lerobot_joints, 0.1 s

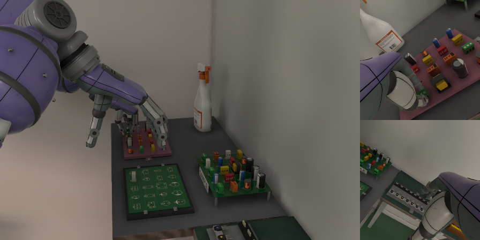R joints 156 65 -71 120 -88 101 -126, 459 -238 285, 0 0 -100, 100 0 0, 96, tips 15 -12 123, 21 106 124, 4 106 125, -13 107 122. L joints 124 99 -90 127 66 -55 38, 460 383 31, 1 0 -100, -100 -3 -1, 0, tips 15 -35 124, 16 -57 126, 7 -43 72, -10 -40 64. Torso joints 225. Base. Camera 467 -822 546, 14 92 -37, 99 -15 -1
{"right_j1.pos": 155.7, "right_j2.pos": 65.2, "right_j3.pos": -70.5, "right_j4.pos": 119.7, "right_j5.pos": -88.3, "right_j6.pos": 101.2, "right_j7.pos": -126.0, "right_grip.pos": 100, "right_thumb_x.pos": 14.9, "right_thumb_y.pos": -12.0, "right_thumb_z.pos": 123.1, "right_index_x.pos": 21.1, "right_index_y.pos": 105.6, "right_index_z.pos": 124.2, "right_middle_x.pos": 3.9, "right_middle_y.pos": 106.3, "right_middle_z.pos": 125.3, "right_ring_x.pos": -12.5, "right_ring_y.pos": 106.7, "right_ring_z.pos": 121.6, "left_j1.pos": 124.4, "left_j2.pos": 98.6, "left_j3.pos": -89.5, "left_j4.pos": 126.9, "left_j5.pos": 66.4, "left_j6.pos": -55.2, "left_j7.pos": 37.7, "left_grip.pos": 0, "left_thumb_x.pos": 15.2, "left_thumb_y.pos": -35.3, "left_thumb_z.pos": 124.1, "left_index_x.pos": 16.4, "left_index_y.pos": -57.1, "left_index_z.pos": 125.6, "left_middle_x.pos": 6.7, "left_middle_y.pos": -43.4, "left_middle_z.pos": 72.5, "left_ring_x.pos": -10.2, "left_ring_y.pos": -40.4, "left_ring_z.pos": 64.3, "t1.pos": 224.5, "forward.pos": 0.0, "left.pos": 0.0, "turn_left.pos": 0.0}

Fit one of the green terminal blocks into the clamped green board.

{"right_j1.pos": 155.7, "right_j2.pos": 65.2, "right_j3.pos": -70.5, "right_j4.pos": 119.7, "right_j5.pos": -88.2, "right_j6.pos": 101.2, "right_j7.pos": -126.0, "right_grip.pos": 100, "right_thumb_x.pos": 14.9, "right_thumb_y.pos": -12.0, "right_thumb_z.pos": 123.1, "right_index_x.pos": 21.1, "right_index_y.pos": 105.6, "right_index_z.pos": 124.3, "right_middle_x.pos": 3.9, "right_middle_y.pos": 106.3, "right_middle_z.pos": 125.3, "right_ring_x.pos": -12.6, "right_ring_y.pos": 106.7, "right_ring_z.pos": 121.6, "left_j1.pos": 124.8, "left_j2.pos": 98.6, "left_j3.pos": -88.6, "left_j4.pos": 126.9, "left_j5.pos": 67.4, "left_j6.pos": -56.1, "left_j7.pos": 37.2, "left_grip.pos": 0, "left_thumb_x.pos": 17.1, "left_thumb_y.pos": -51.5, "left_thumb_z.pos": 118.4, "left_index_x.pos": 18.9, "left_index_y.pos": -40.5, "left_index_z.pos": 119.0, "left_middle_x.pos": 6.7, "left_middle_y.pos": -43.4, "left_middle_z.pos": 69.5, "left_ring_x.pos": -10.2, "left_ring_y.pos": -40.4, "left_ring_z.pos": 61.3, "t1.pos": 224.5, "forward.pos": -0.2, "left.pos": -0.1, "turn_left.pos": 0.0}
